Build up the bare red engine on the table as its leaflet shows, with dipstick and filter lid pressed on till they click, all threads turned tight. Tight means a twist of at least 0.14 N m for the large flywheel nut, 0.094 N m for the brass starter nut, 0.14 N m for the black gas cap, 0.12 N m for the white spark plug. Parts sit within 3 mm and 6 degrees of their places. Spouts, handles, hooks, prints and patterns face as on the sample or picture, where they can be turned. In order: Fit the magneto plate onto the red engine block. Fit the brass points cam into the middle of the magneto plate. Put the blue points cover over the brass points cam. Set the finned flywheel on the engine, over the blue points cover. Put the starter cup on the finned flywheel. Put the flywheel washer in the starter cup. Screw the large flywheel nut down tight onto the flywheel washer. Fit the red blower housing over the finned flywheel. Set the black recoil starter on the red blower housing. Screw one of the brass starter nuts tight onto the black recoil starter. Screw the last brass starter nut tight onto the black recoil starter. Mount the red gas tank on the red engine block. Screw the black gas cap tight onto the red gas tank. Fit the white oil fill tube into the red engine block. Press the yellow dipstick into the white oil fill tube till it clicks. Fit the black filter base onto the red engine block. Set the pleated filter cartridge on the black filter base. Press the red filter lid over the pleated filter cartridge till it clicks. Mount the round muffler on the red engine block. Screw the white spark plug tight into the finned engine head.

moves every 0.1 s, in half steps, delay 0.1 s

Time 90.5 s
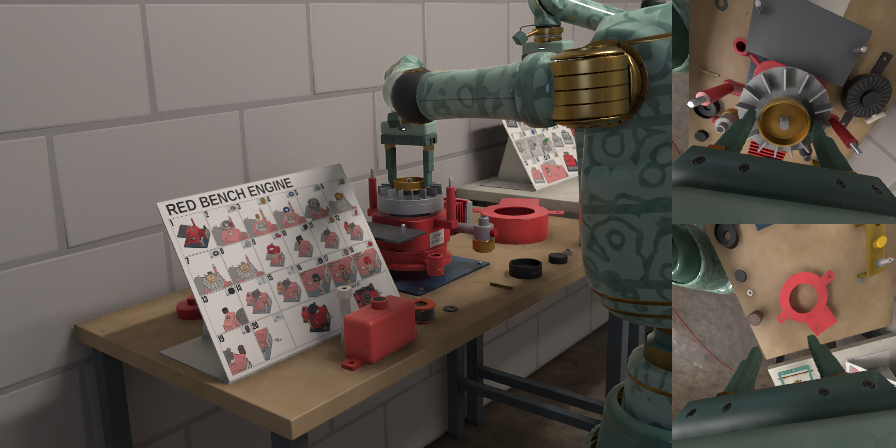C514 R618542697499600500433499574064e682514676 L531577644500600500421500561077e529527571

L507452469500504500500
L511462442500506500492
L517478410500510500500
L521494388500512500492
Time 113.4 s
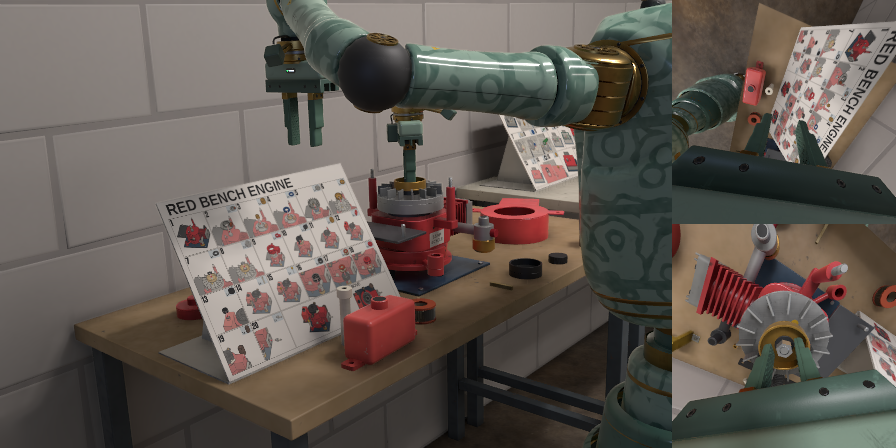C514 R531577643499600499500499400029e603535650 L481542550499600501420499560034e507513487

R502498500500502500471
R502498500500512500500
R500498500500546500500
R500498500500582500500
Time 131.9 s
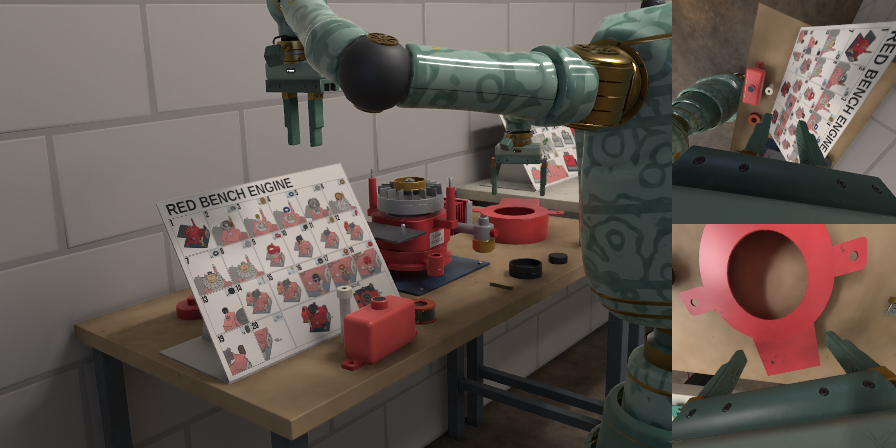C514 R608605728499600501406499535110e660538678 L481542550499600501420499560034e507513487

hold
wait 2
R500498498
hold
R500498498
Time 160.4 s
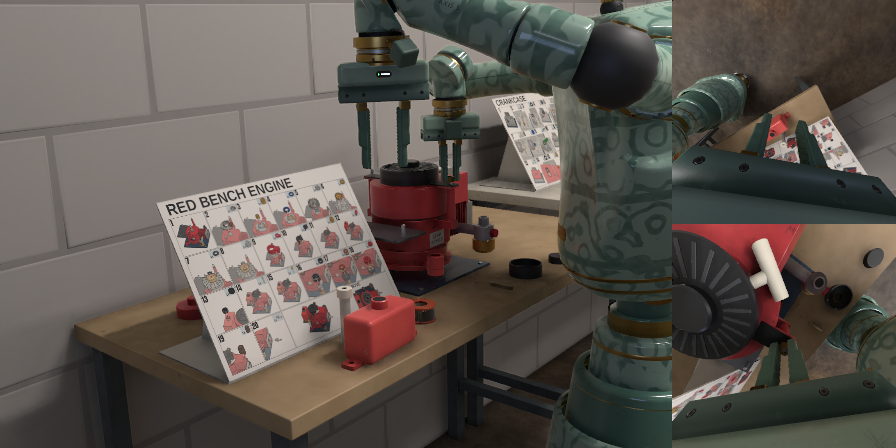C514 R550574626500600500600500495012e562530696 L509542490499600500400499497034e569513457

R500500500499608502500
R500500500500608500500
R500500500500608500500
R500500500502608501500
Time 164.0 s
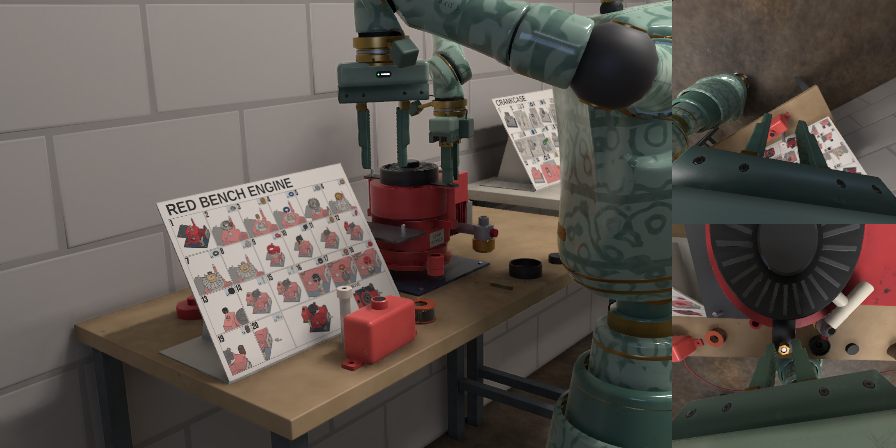C514 R550574625500600500539500592022e565488689 L509542490499600500400499497034e569513457

R500500500500394500500
R502500501500394500500
R502500501500392500500
R500498500501394498500
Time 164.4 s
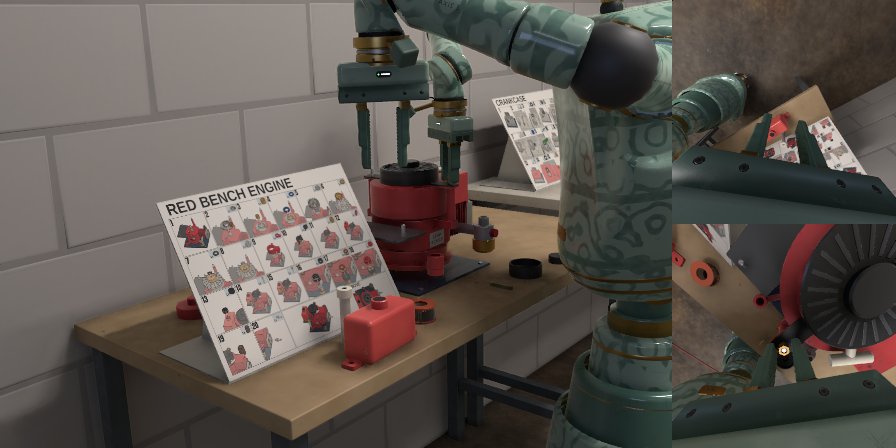C514 R550574625500600500460500592022e564495692 L509542490499600500400499497034e569513457

R500498500501394498500
R500500500500394500500
R502500501500394500500
R502500501500394500500
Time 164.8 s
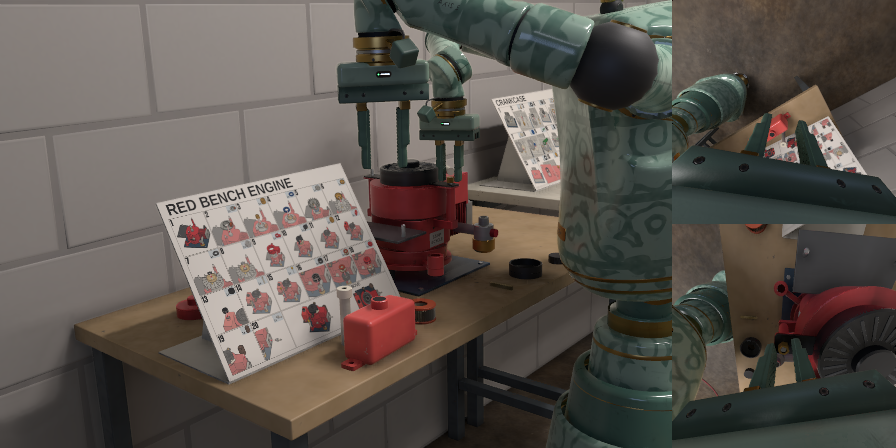C514 R550574625500600500406500535022e563502694 L509542490499600500400499497034e569513457

R501500498500392500500
R501500498500392500500
R500500500500392500500
R502500501500394500500
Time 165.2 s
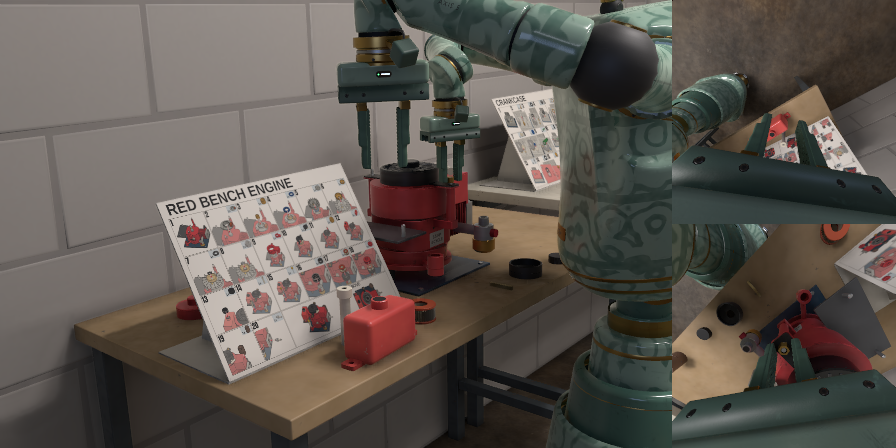C514 R550574625499600500410500456022e562508696 L509542490499600500400499497034e569513457

R502498501500394500500
R500498500500394500500
R500500500500394500500
R500500500500394500500
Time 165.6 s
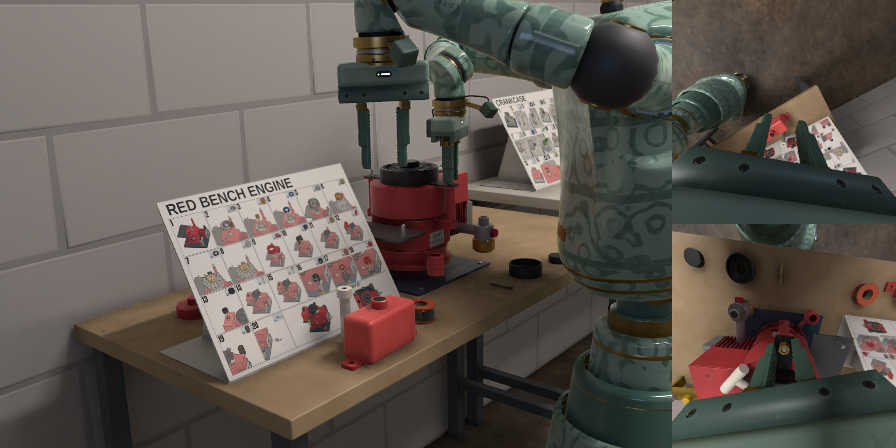C514 R550574625499600500469500405022e562515697 L509542490499600500400499497034e569513457

R500500500500392500500
R500500500500392500500e498538499
R502500501500392500500
R503500499500394500500
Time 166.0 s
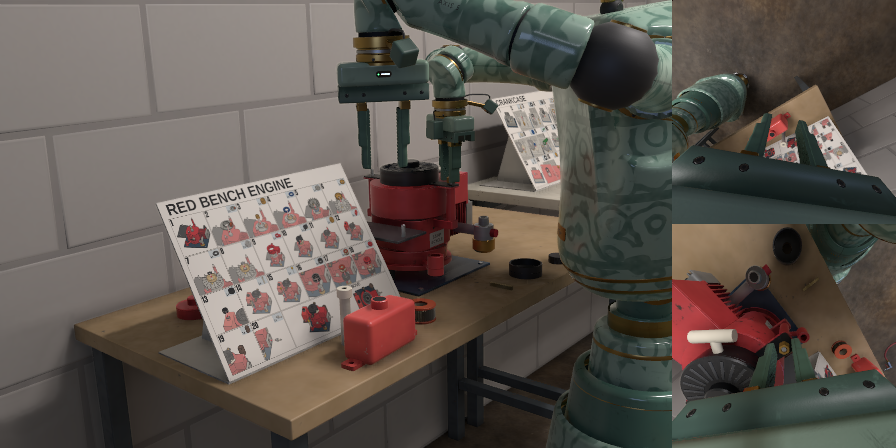C514 R550574626499600500547500412022e562522697 L509542490499600500400499497034e569513457

R501498498500402500500
R500500500500438500500
hold
R502500501500498500500
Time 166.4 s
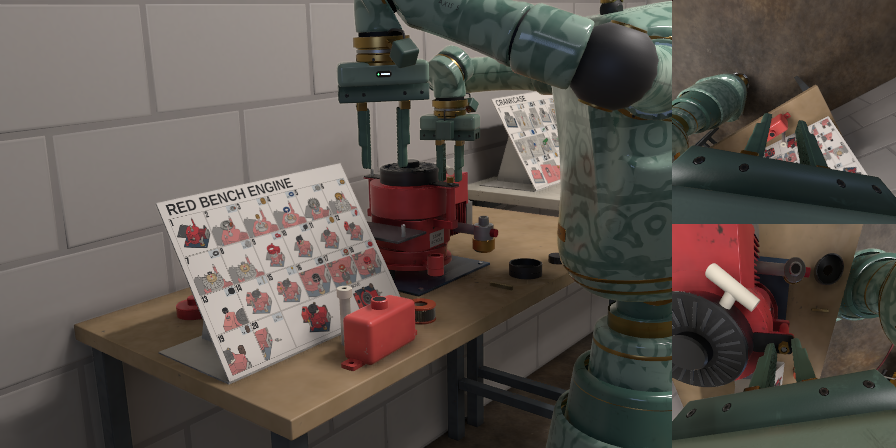C514 R550574625499600500592501460022e562527697 L509542490499600500400499497034e569513457

hold
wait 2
R500498500500502500478
R500498500500510500500
R500500500500544500500
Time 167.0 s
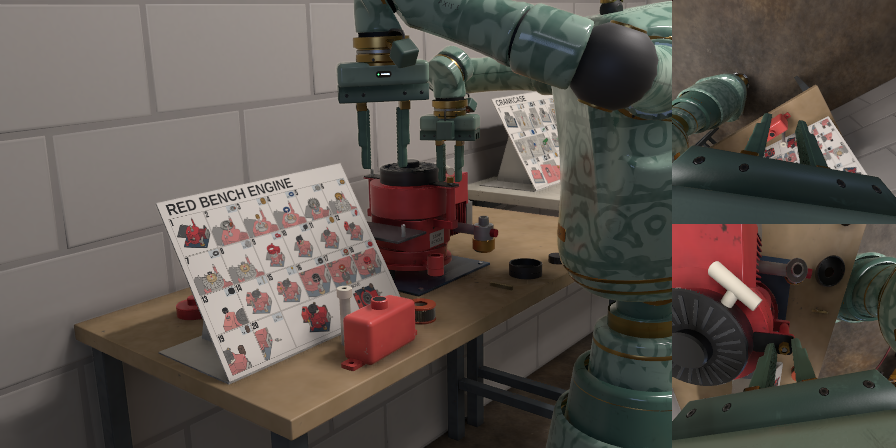C514 R550574626499600500591500460012e562527697 L509542490499600500400499497034e569513457

R500500500500582500500
R500500500500602500500
R500500500500606500500
R500500500502606501500
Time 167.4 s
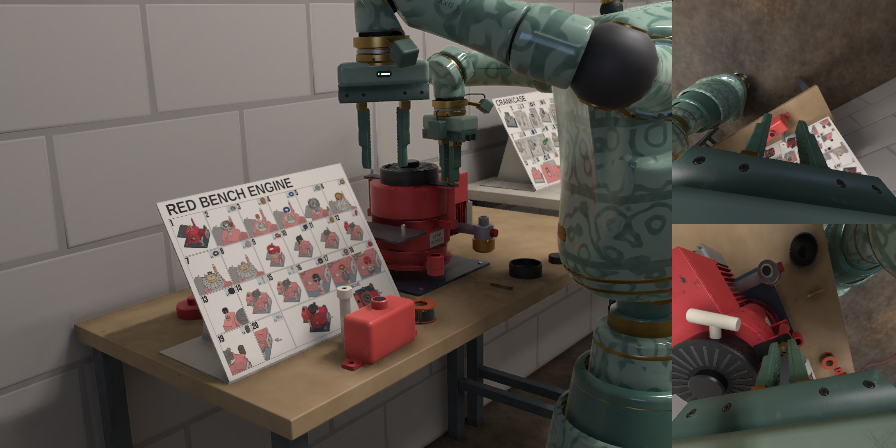C514 R550574625499600500552500414012e562523697 L509542490499600500400499497034e569513457

R500500500502608501500
R500500500500608500500
R500500500500606500500
R500500500502606501500
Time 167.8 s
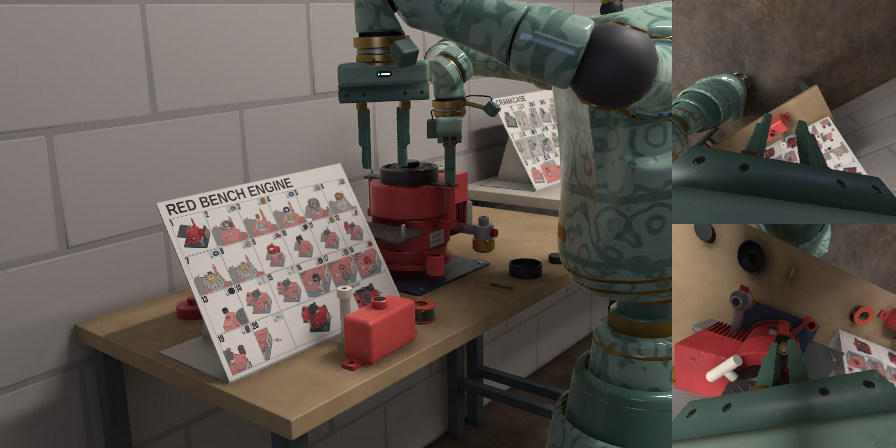C514 R550574625499600500474500403012e562516697 L509542490499600500400499497034e569513457

R500500500502606501500
R500500500500606500500
R500500500500608500500
R500500500502606501500
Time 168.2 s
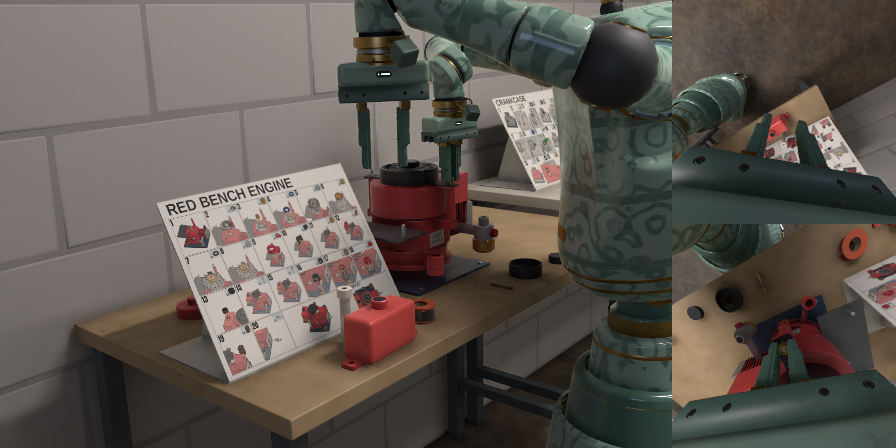C514 R550574625500600500413500451012e562509696 L509542490499600500400499497034e569513457

R500500500502606501500
R500500500499606502500
R500500500499608502500
R500500500502608501500
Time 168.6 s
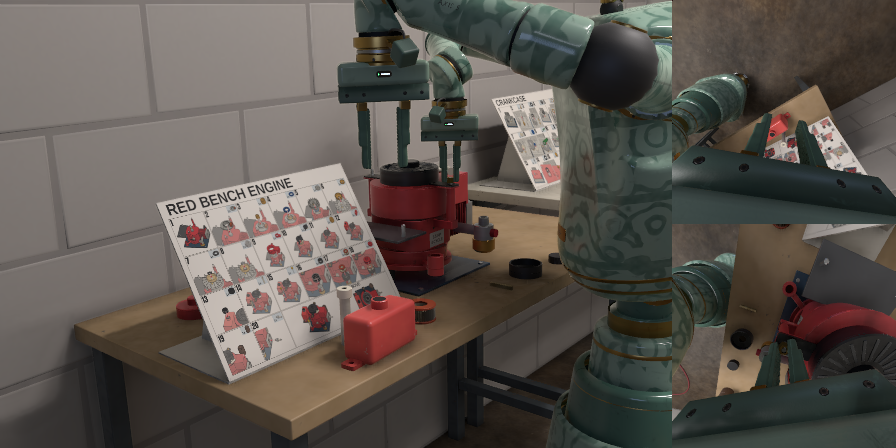C514 R550574625500600500404500529012e563503695 L509542490499600500400499497034e569513457

R500500500500606500500
R500500500500606500500
R500500500500606500500
R500500500500606500500
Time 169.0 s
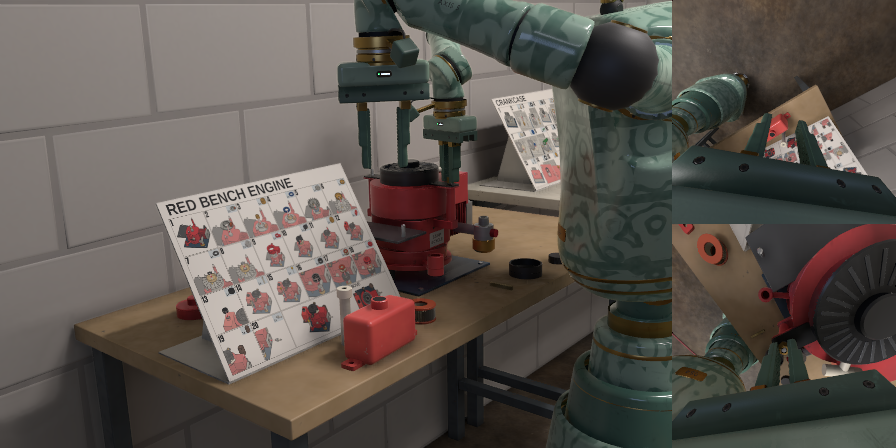C514 R550574625500600500455500589012e564496692 L509542490499600500400499497034e569513457

R500500500502606501500
R500500500501606503500e504472486
R500500500501606503500
R500500500500606500500
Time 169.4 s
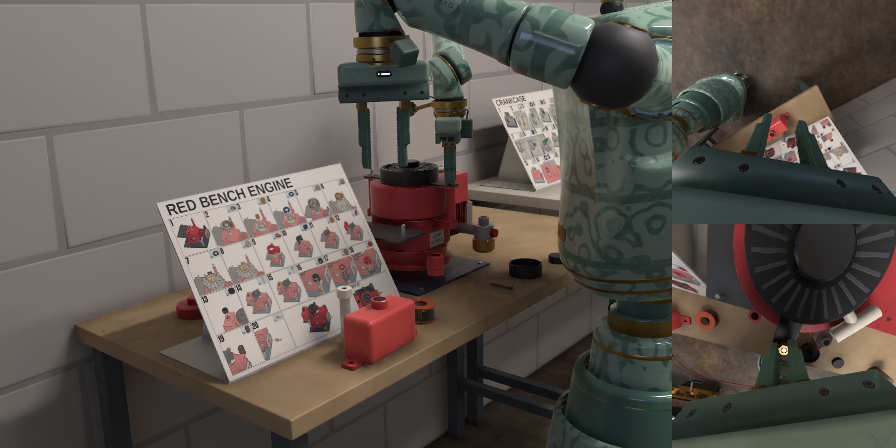C514 R550574625500600500533500594012e565490690 L509542490499600500400499497034e569513457

R500500500500600500500
R500500500500562500500
R500500500500522500500
hold
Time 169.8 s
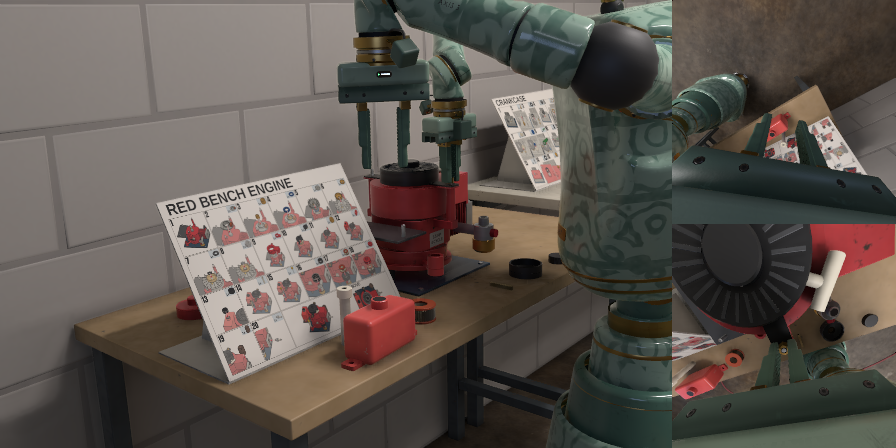C514 R550574625500600500579500561012e566484686 L509542490499600500400499497034e569513457

hold
R500500500500498500510
R500500500500490500500
R500500500500454500500
R503500499500416500500
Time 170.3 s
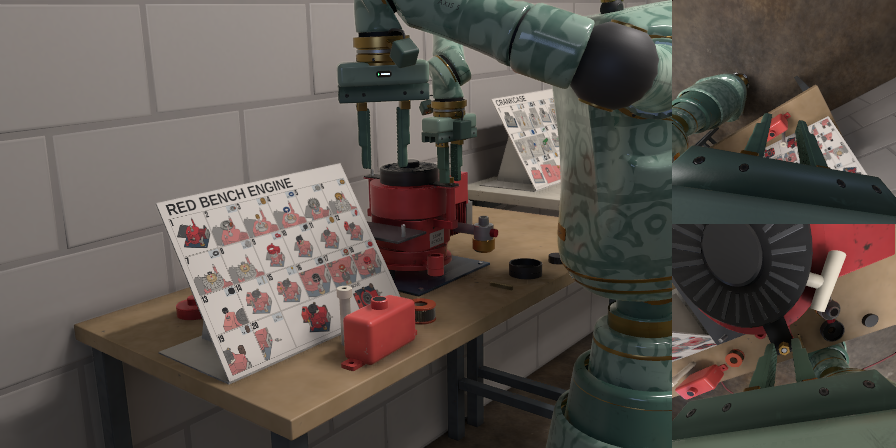C514 R550574625500600500577500563022e566484686 L509542490499600500400499497034e569513457

R502498501500398500500
R502498501500396500500
R500500500500394500500
R500500500500392500500
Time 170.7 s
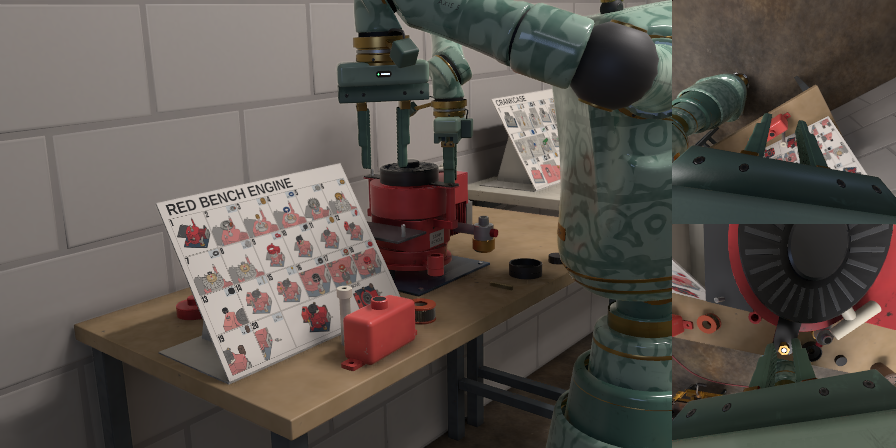C514 R550574625500600500519500598022e565490690 L509542490499600500400499497034e569513457

R500500500500394500500
R502500501500394500500
R502500501500394500500
R500500500501392498500
